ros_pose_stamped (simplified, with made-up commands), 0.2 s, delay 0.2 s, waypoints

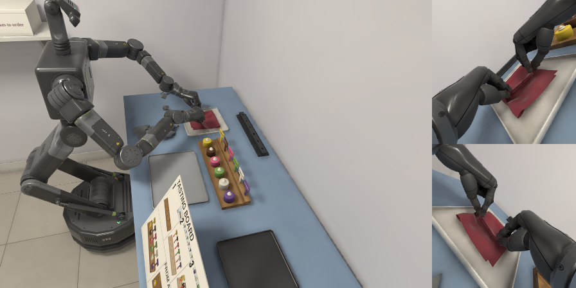R 595 -56 864, 43 25 -87, 75 43 50, 0, tips 14 41 125, 24 50 126, 7 51 127, -10 43 56, -22 42 51. L 600 45 865, 43 -26 -87, -74 44 -50, 0, tips 18 -46 125, 27 -53 127, 6 -50 127, -10 -43 56, -22 -42 51. Base. Camera 300 -1251 1770, 24 72 -66, 96 -26 7
right_pose: {position: {x: 0.5947, y: -0.0563, z: 0.8642}, orientation: {x: 0.485, y: 0.835, z: 0.225, w: 0.129}}
right_gripper: {position: 0.0000}
right_thumb: {thumb_x: 0.0141, thumb_y: 0.0410, thumb_z: 0.1247}
right_index: {index_x: 0.0243, index_y: 0.0496, index_z: 0.1255}
right_middle: {middle_x: 0.0068, middle_y: 0.0513, middle_z: 0.1265}
right_ring: {ring_x: -0.0100, ring_y: 0.0433, ring_z: 0.0557}
right_little: {little_x: -0.0218, little_y: 0.0416, little_z: 0.0506}
left_pose: {position: {x: 0.6005, y: 0.0446, z: 0.8650}, orientation: {x: -0.477, y: 0.840, z: -0.225, w: 0.128}}
left_gripper: {position: 0.0000}
left_thumb: {thumb_x: 0.0175, thumb_y: -0.0456, thumb_z: 0.1249}
left_index: {index_x: 0.0271, index_y: -0.0530, index_z: 0.1265}
left_middle: {middle_x: 0.0061, middle_y: -0.0499, middle_z: 0.1269}
left_ring: {ring_x: -0.0101, ring_y: -0.0433, ring_z: 0.0558}
left_little: {little_x: -0.0219, little_y: -0.0416, little_z: 0.0511}
base: {forward: 0.0000, left: 0.0000, turn_left: 0.000}

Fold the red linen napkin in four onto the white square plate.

right_pose: {position: {x: 0.5866, y: -0.0583, z: 0.8560}, orientation: {x: 0.487, y: 0.836, z: 0.218, w: 0.125}}
right_thumb: {thumb_x: 0.0199, thumb_y: 0.0775, thumb_z: 0.1051}
right_index: {index_x: 0.0175, index_y: 0.0307, index_z: 0.1165}
right_middle: {middle_x: 0.0038, middle_y: 0.0319, middle_z: 0.1151}
right_ring: {ring_x: -0.0102, ring_y: 0.0436, ring_z: 0.0556}
right_little: {little_x: -0.0214, little_y: 0.0416, little_z: 0.0506}
left_pose: {position: {x: 0.5950, y: 0.0480, z: 0.8566}, orientation: {x: -0.475, y: 0.844, z: -0.216, w: 0.123}}
left_thumb: {thumb_x: 0.0199, thumb_y: -0.0819, thumb_z: 0.1050}
left_index: {index_x: 0.0180, index_y: -0.0325, index_z: 0.1172}
left_middle: {middle_x: 0.0039, middle_y: -0.0307, middle_z: 0.1150}
left_ring: {ring_x: -0.0100, ring_y: -0.0429, ring_z: 0.0557}
left_little: {little_x: -0.0215, little_y: -0.0416, little_z: 0.0511}
base: {forward: -0.0001, left: -0.0001, turn_left: 0.000}
